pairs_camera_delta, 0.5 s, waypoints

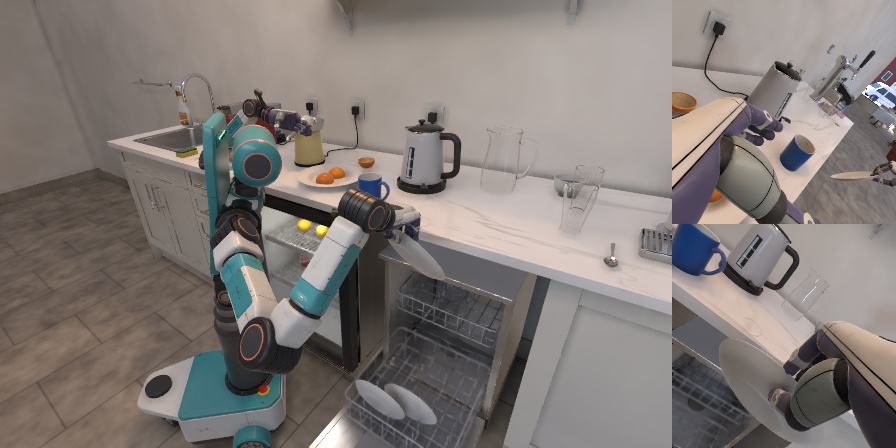R 155 33 859, 28 69 67, 59 -67 45, 0, tips 17 42 120, 21 57 121, 2 52 122, -11 50 118, -28 52 107. L -150 -341 1261, 33 70 -64, -94 17 -29, 93, tips 15 10 122, 21 -103 119, 4 -105 123, -13 -106 119, -28 -102 98. Camera 1232, -5 -88 -47

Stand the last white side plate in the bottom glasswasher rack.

R: position x=-12 y=+143 z=+126 rotation rx=-13.6 ry=-11.0 rz=+7.3 thumb thumb_x=-2 thumb_y=+26 thumb_z=-15 index index_x=-1 index_y=-17 index_z=-7 middle middle_x=+2 middle_y=-9 middle_z=-5 ring ring_x=+0 ring_y=-3 ring_z=-1 little little_x=+0 little_y=+0 little_z=+0 | L: position x=+0 y=+0 z=+0
